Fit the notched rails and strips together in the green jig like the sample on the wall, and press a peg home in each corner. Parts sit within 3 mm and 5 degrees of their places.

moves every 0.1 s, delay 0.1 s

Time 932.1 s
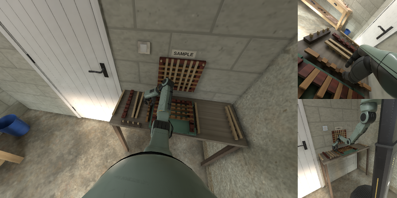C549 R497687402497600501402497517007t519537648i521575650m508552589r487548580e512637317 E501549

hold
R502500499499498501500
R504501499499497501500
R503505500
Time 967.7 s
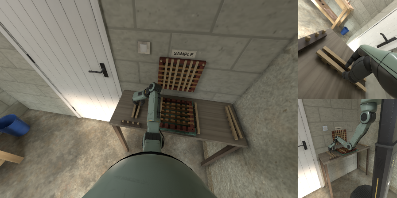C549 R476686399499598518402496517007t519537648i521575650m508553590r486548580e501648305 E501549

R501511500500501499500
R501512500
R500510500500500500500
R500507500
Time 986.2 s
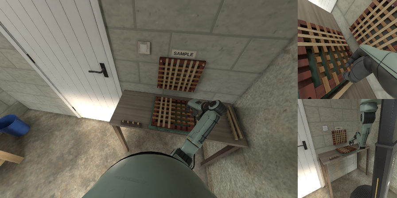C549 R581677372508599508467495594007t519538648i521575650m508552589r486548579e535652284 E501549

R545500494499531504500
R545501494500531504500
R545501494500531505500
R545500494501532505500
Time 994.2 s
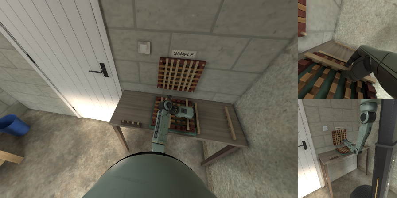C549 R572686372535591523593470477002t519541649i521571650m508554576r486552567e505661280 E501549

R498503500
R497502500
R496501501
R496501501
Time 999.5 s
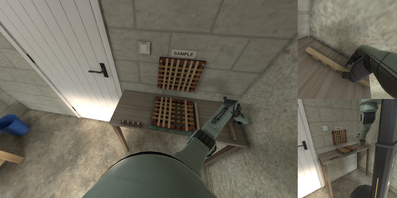C549 R653690358505600508598497478008t519536649i521575650m508553590r486548579e556630298 E501549

R500507500
R499505500
R500502500
hold
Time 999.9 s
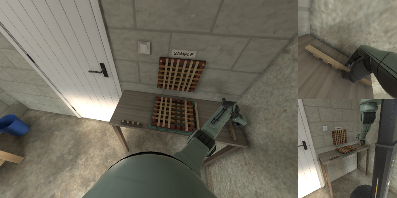C549 R653693358506600508598496478008t519536649i521575650m508553590r486548579e556630299 E501549

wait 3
Rt500503500i500499500
Rt500506499i500496500
hold
Rt500505500i501495500
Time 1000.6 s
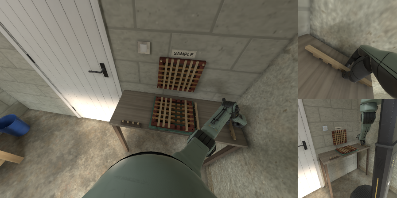C549 R654693358506600508598496478004t519540649i521574650m508553590r486548579e556630299 E501549

Rt500502499i500498499
Rt501506498i501493498m500500498r500500498
Rt501511496i502489496m500499496r500500496
Rt501512496i502488496
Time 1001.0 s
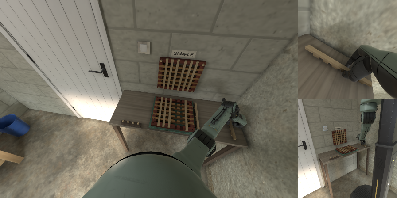C549 R654693358506600508598496478002t520541648i521572650m508553589r486548578e556630299 E501549

Rm500500496r500500496
R499495500t501512497m500500496r500500497
R500490500m500500496r500501497
R500484500m500500496r500501497
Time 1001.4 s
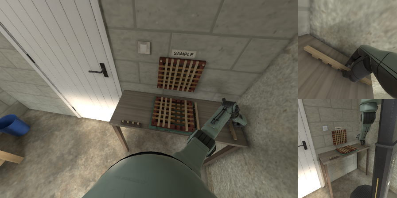C549 R653691358506600508598496478001t519542648i521571650m508552584r486548574e556630298 E501549

R498479500
R487475503500500499500m500500496r500501497
R474473505500500498500
R459480507499500497500t502512496m500500497r500501497
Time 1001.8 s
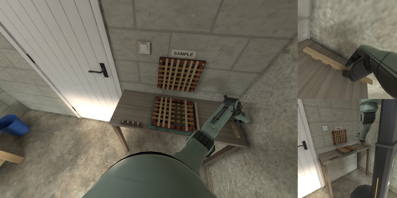C549 R649682359507599508597495478001t519542648i521571650m508552579r486550570e551635298 E501549

R446489510499500496500
R440497511499500496500m500501498r500501498
R438500511499500496500
R439501511500500495500
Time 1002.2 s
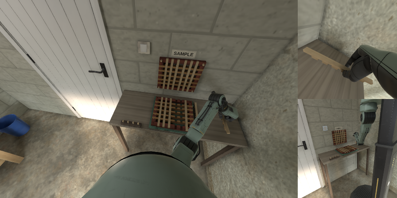C549 R627677363514599508597488478001t519542648i521571650m508553577r486551568e535647295 E501549

R439501511500500495500
R438501511499500496500
R437501512499500496500
R438501512499500496500
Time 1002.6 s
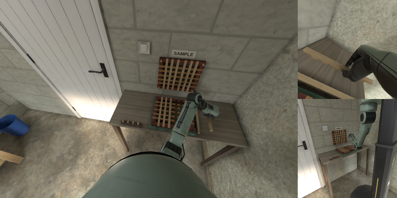C549 R600677368522597508596481478001t519542648i521571650m508553576r486551567e519654292 E501549

R438501511499500496500
R441501511499500496500
R445503510499500496500
R455503508500500497500
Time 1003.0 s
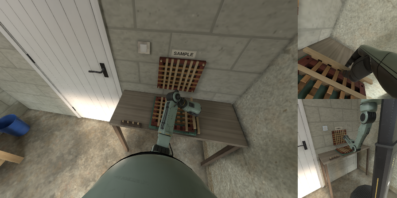C549 R574677372529596507594473479001t519542648i521571650m508553576r486551567e507657291 E501549

R468505506500500498500
R483506504
R494507502
R499507500
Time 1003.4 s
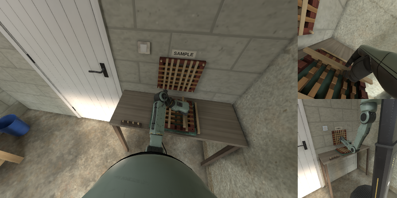C549 R563679374532595507593470479001t519542648i521571650m508553576r486551567e504657290 E501549

R500505500
R500503500
hold
Rt503512497m500501500r500501500
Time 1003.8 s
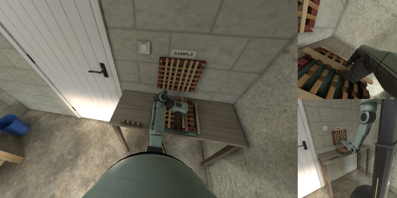C549 R562682374531595507593471479001t519542648i521571650m508553576r486551567e503657290 E501549

hold
hold
R500503500
R499507500500501499500
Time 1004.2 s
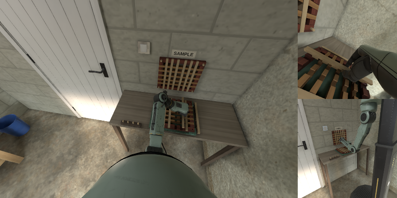C549 R562682374531595507593471479002t520542649i521571650m509554576r486552567e503657290 E501549

R499510500
R500510500
R500508499
R500506500
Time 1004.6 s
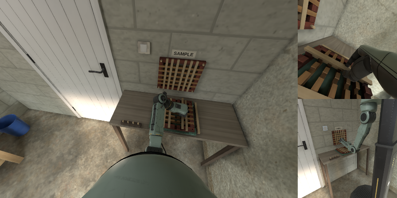C549 R562686374532594507593470478002t520542649i521572650m509554576r486552567e503658289 E501549

R498504501
R497502501
R496501500
R496501500
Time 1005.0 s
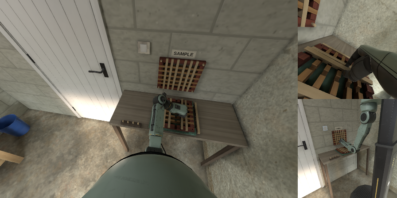C549 R561687375532594507593470478002t520542649i521572650m509554576r486552567e503658289 E501549

R497501501501501501500
R497501501501501504500
R500500500501500507500
R502500499502500510500
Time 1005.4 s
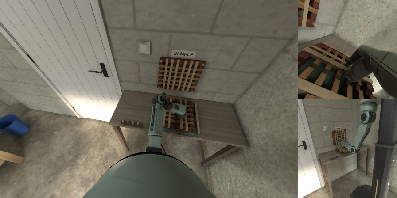C549 R560688375529596507594474477001t520543648i521573650m509554576r486552567e503657290 E501549

R503501499502500512500
R504502500502500511500
R504502500502500509500
R503502499501500506500
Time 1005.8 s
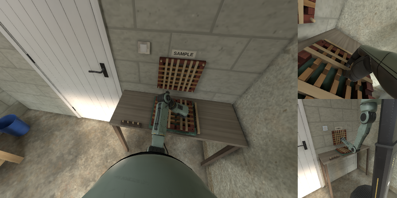C549 R561689375513599510597490477002t519542648i521572650m509554576r486552567e507657290 E501549

R501501499500500503500
R501500500500500501500
R501500500
hold
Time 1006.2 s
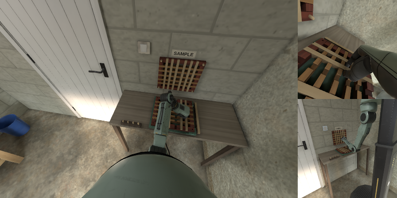C549 R561689375508599511597495477002t519542649i521572650m509554576r486552567e507657290 E501549

Rt502510497i501490497
Rt501504499i500496499
R501501500t500499500i500501500
hold
Ri500501500
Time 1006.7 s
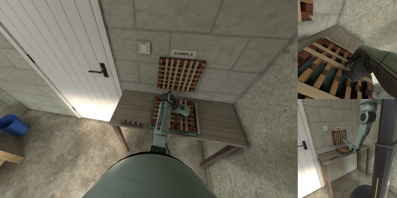C549 R561690375508599511597494477004t519540649i521573650m509554576r486552567e507657290 E501549

Rt501500500i500501500
R499500500t501499500i500502500
hold
hold
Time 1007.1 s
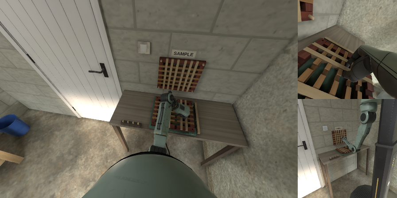C549 R561690375508599511597494476006t520539649i521574650m509554576r486552567e507657290 E501549

R500497500t500499500m500500501r500499501
R500493500
R500487500t500498500m500498504r500498504
R501482500m500499504r500498507
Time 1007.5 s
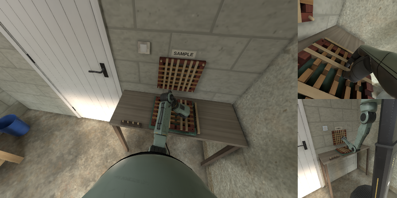C549 R561687375508599511597494477007t520538649i521575650m509554577r486551568e507656291 E501549

R512479498499499500500m500499508r500497508
R527478496497499500500r500499507
R542484494495499500500m499500503r500500505
R553493492494498500500m499500503
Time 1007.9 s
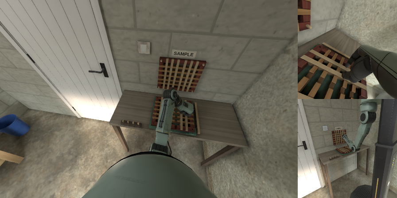C549 R569678373508599508597494478008t520537649i521575650m509553585r486548577e513654295 E501549

R555504492494497500500
R550512493495497499500m500500503
R535516494496498499500m500500503
R519518497
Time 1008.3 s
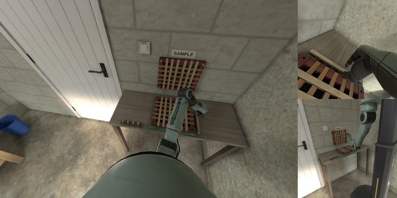C549 R591681370508600500598492482008t520537649i521575650m508552587r486549579e522650296 E501549

R508513499
R502505500500500499500
hold
R500500500
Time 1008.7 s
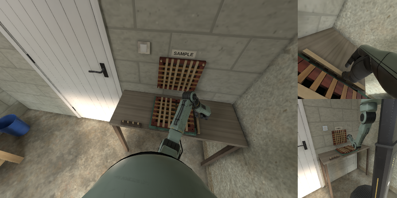C549 R595685369508600498598492483008t520537649i521575650m508552589r486549579e522650296 E501549

hold
R499503500
R498506500500500499500
R498507500
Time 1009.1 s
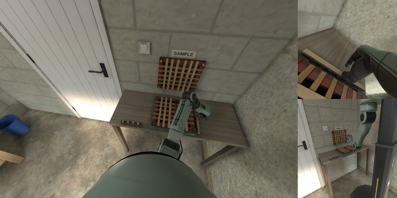C549 R595686369508600498598491483008t520537649i521575650m508552589r486549579e522651296 E501549

R499506500
R502504499
R504503499
R506501499
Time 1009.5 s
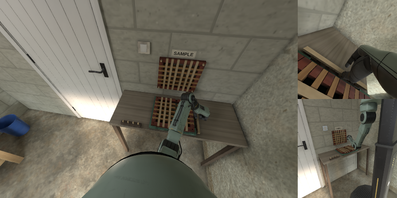C549 R595689369509600498598491483008t520537649i521575650m508552589r486549579e522651295 E501549

R507501499
R507501499t500501500
R506501499
R504498499
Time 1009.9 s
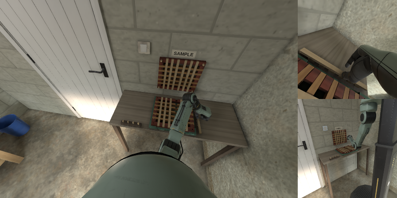C549 R598688369509600498598491483008t520537649i521575650m508552589r486549579e523651296 E501549

R501495499
R497495500501500502500
R493498500501500505500
R494499500
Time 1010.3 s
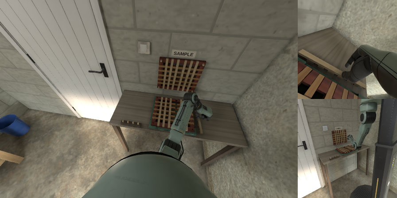C549 R597687368507600499598493483007t520537649i521575650m508552589r486549579e524650296 E501549

hold
hold
hold
R498501500500496501500
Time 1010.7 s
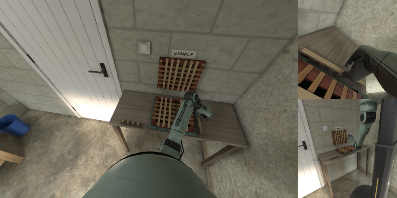C549 R596687368505600499598495483007t520537649i521575650m508552589r486549579e524650296 E501549

R496502501500493502500
R497505501500495501500
R499509500
R500510500
